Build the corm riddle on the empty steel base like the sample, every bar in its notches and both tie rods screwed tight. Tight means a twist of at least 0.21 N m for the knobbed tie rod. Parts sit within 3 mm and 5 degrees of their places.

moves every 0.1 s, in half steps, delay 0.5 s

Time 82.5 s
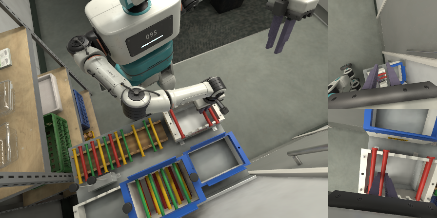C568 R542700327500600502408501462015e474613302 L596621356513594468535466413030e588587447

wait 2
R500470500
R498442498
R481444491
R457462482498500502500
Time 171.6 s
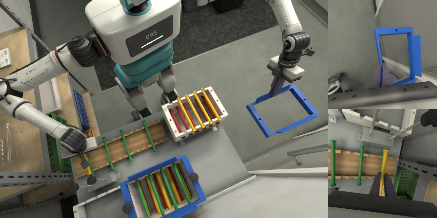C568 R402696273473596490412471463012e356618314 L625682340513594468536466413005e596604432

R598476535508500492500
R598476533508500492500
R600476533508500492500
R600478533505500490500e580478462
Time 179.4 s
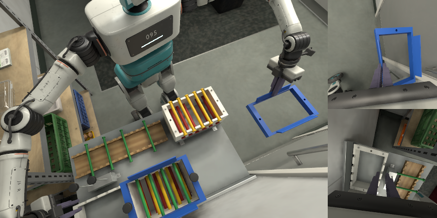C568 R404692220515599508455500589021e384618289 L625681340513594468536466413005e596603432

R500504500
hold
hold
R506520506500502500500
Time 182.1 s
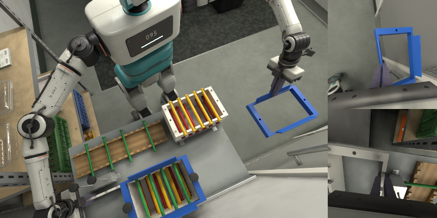C568 R406716223514599508462498592010e385625289 L625682340513594469536466413005e596603432

R479392487
R481392487
R485392491
R494392498
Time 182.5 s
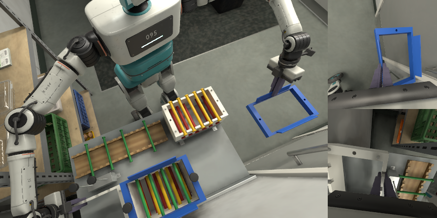C568 R402694221515599508462498592010e383617290 L625681340513594468536466413005e596603432

R513398513
R536408532
R555424549
R565440559
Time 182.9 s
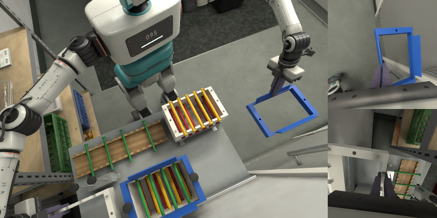C568 R397670218515599508462498592010e387609288 L625682340513594469536466413005e596603432

R573452564e459496528
R578458568
R580462570
R580466572
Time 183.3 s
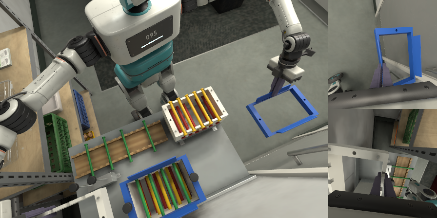C568 R402650223514599507462499593010e383602291 L625682340513594469536466413005e596603432

R578470572
R578472574
R580474576
R580474576e506486500
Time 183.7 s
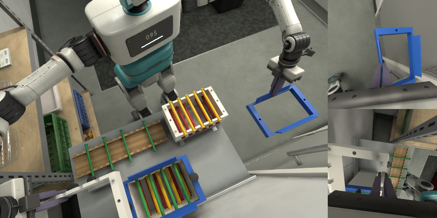C568 R418640237514599507462499593010e377602295 L625682340513594469536466413005e596603432

R578476576e510482497
R576476576e516480495
R578478578
R576480578498500496500
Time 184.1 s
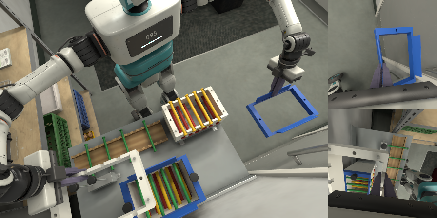C568 R434634253514599507462499593010e377601295 L625682340513594469536466413005e596603432

R576480580
R576480580
R574482580500498494500e540466494
R574484580e544464496
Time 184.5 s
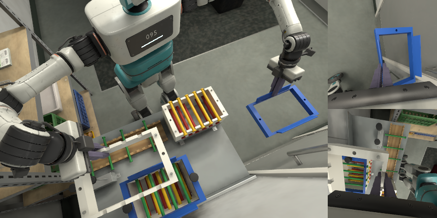C568 R451630270514599507462499593010e381596294 L625682340513594469536466413005e596603432

R572486582e552464495
R572486582e556464499
R572488582e562462503
R572490582e566462506
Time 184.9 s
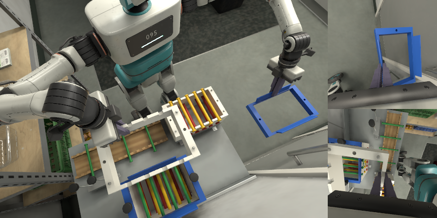C568 R467626288514599506463499593010e391589291 L625682340513594469536466413005e596603432

R572492582e569462510
R572496582e573466514
R570502582e575470518
R568512580e573474522
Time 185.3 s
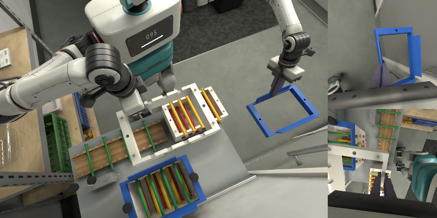C568 R483624306514599507462499593010e405580291 L625682340513594469536466413005e596603432

R562530569e565484519
R549548551e553498509
R529572526e534514496
R514592505e517528485
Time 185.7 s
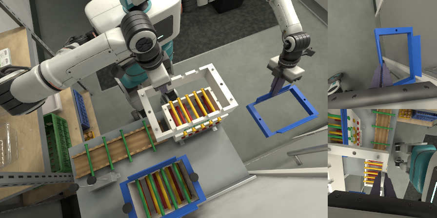C568 R498624324514599507462499593010e423572294 L625682340513594468536466413005e596603432

R504602492e509536478
R499602488e507536478
R497598488e507536482
R497590488e509534485
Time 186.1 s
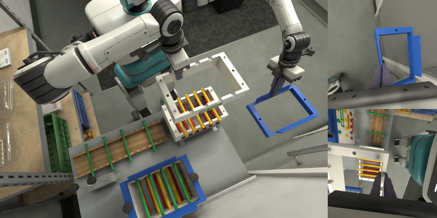C568 R510633338514599507462499592010e436572296 L625682340513594468536466413005e596603432

R498566492e507524490
R498540496e506512496
R500518498e502504498
R500506498e498500500
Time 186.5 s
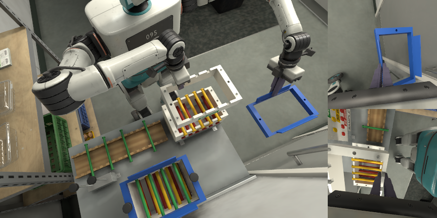C568 R511657337514599508462499592010e439580292 L625682340513594468536466413005e596603432

R500502498e498498500
R500500498496500494500e496498500
Re494496500
hold
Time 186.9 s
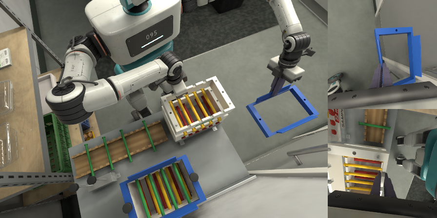C568 R511670336514599507462499593010e440585290 L625682340513594468536466413005e596603432

hold
hold
R500504500498500494500
R498512498
